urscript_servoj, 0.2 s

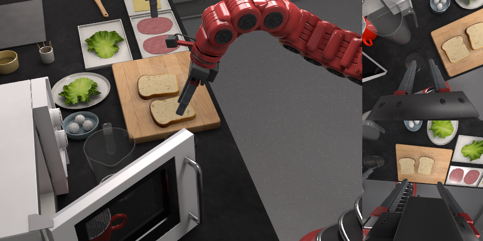R joints 61 36 -29 5 18 -39 4, 643 -308 307, 0 0 -100, 0 -100 0, 80. L joints -5 13 -31 24 -60 -37 161, 630 -45 176, 39 -9 -92, -31 -95 -4, 34. Torso joints 772. Camera 828 1059 1079, -13 -75 -65, -97 22 -6
servoj([1.0569, 0.6349, -0.5017, 0.0804, 0.3175, -0.6845, 0.0741]) # right
rq_move(0) # right
servoj([-0.0802, 0.2325, -0.5356, 0.4255, -1.0424, -0.6425, 2.8093]) # left
rq_move(147) # left
set_torso([0.772])

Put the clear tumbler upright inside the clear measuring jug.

servoj([1.0620, 0.6315, -0.5063, 0.0817, 0.3098, -0.6842, 0.0749]) # right
servoj([-0.0797, 0.2301, -0.5328, 0.4240, -1.0335, -0.6399, 2.8136]) # left
set_torso([0.751])
